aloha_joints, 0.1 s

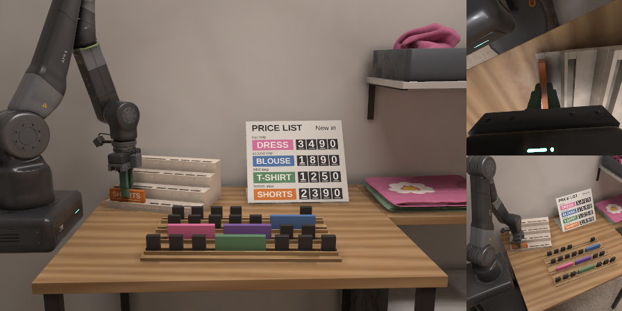R joints -44 34 128 -1 18 -117, 294 136 850, 0 0 -100, 31 95 0, 11. Torso joints 465. Base. Camera 572 -1167 1225, 2 98 -20, 100 -3 -1
[-0.770, 0.586, 2.236, -0.009, 0.321, -2.049, 0.10, 0.465, 0.000, 0.000, 0.000]

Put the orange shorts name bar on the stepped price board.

[-0.766, 0.605, 2.236, 0.007, 0.296, -2.069, 0.00, 0.465, 0.000, 0.000, 0.000]
